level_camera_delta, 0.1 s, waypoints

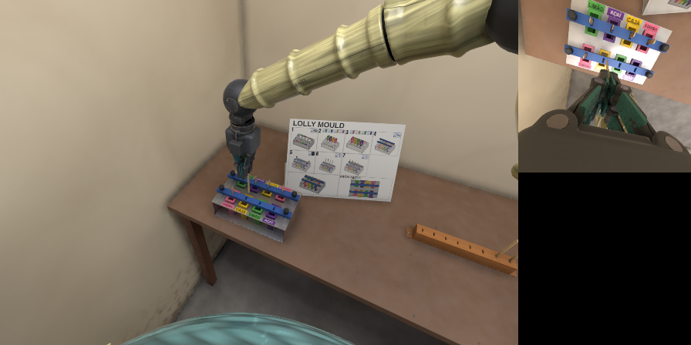R -43 520 533, -1 100 -2, 90 0 -43, 1. Base. Camera 780, 0 71 71, 100 0 0

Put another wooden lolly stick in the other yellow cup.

R491514502500500500499 B500500500
